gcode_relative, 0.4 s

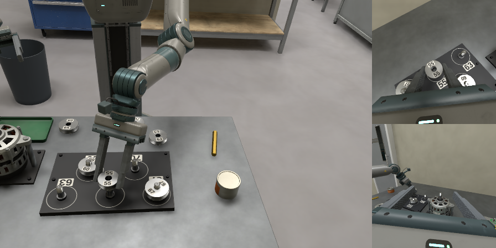R 515 -404 257, 97 21 -7, 20 -97 -12, 128. L 864 -127 81, 45 -30 -84, -57 -82 -1, 55. Camera 1419 -130 718, -73 27 -63, 28 96 8

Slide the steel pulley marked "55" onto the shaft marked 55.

T1 G91 G1 X-0.3 Y0.2 Z0.2
T2 G91 G1 X-0.4 Y-2.1 Z-2.8 A0.0 B0.0 C0.0 S44.8
